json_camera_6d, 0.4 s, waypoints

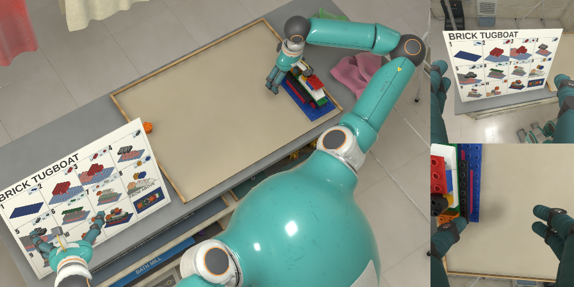R 205 -191 1917, -6 48 87, -71 59 -37, 83, tips 0 -54 146, 12 45 147, -12 46 147. L -322 186 1411, -25 -41 88, 94 -33 11, 126, tips 0 75 145, 12 -74 147, -12 -74 147. Base. Camera 1720, 5 -48 -87
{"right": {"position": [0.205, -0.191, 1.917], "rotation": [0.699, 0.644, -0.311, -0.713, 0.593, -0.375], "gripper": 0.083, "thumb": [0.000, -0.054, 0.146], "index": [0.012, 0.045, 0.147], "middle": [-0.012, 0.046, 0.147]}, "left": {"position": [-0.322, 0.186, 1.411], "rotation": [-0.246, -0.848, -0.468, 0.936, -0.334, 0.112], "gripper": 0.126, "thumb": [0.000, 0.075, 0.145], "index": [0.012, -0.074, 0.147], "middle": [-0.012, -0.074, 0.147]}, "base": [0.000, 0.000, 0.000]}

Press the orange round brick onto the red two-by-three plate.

{"right": {"position": [0.106, -0.164, 1.914], "rotation": [0.788, 0.560, -0.258, -0.613, 0.673, -0.413], "gripper": 0.059, "thumb": [0.000, -0.040, 0.146], "index": [0.012, 0.034, 0.147], "middle": [-0.012, 0.035, 0.147]}, "left": {"position": [-0.322, 0.186, 1.411], "rotation": [-0.246, -0.848, -0.469, 0.936, -0.333, 0.111], "gripper": 0.126, "thumb": [0.000, 0.075, 0.145], "index": [0.012, -0.074, 0.147], "middle": [-0.012, -0.074, 0.147]}, "base": [0.000, 0.000, 0.000]}
